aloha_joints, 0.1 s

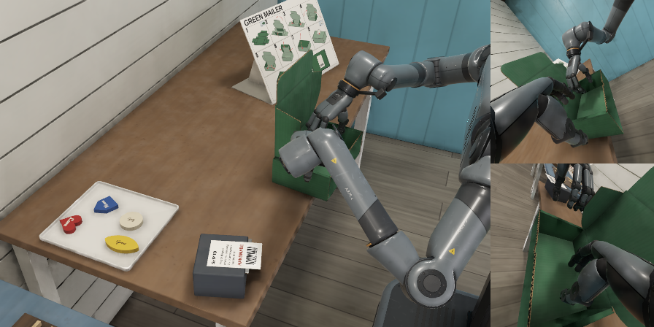R joints 33 50 -40 133 52 -73 20, 477 -45 855, 0 1 -100, 63 78 1, 48, tips 16 14 124, 26 79 125, 6 79 124, -15 79 121. L joints 11 47 2 125 99 -76 -36, 478 157 909, 7 -39 -92, -23 89 -40, 73, tips 17 -2 124, 28 -91 125, 6 -91 125, -17 -92 121. Torso joints 544. Base. Camera 220 1181 1682, 31 -74 -60, -92 -39 1
[0.193, 0.828, 0.039, 2.175, 1.733, -1.329, -0.630, 0.76, 0.017, -0.002, 0.124, 0.028, -0.091, 0.125, 0.006, -0.091, 0.125, -0.017, -0.092, 0.121, 0.573, 0.879, -0.697, 2.315, 0.914, -1.273, 0.348, 0.50, 0.016, 0.014, 0.124, 0.026, 0.079, 0.125, 0.006, 0.079, 0.124, -0.015, 0.079, 0.121, 0.544, 0.000, 0.000, 0.000]

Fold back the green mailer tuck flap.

[0.222, 0.909, -0.037, 2.288, 1.610, -1.336, -0.456, 0.75, 0.017, -0.002, 0.124, 0.027, -0.091, 0.125, 0.006, -0.091, 0.125, -0.017, -0.092, 0.121, 0.538, 0.967, -0.516, 2.349, 1.158, -1.292, 0.286, 0.49, 0.016, 0.015, 0.124, 0.026, 0.079, 0.125, 0.006, 0.078, 0.125, -0.016, 0.079, 0.121, 0.544, 0.000, 0.000, 0.000]
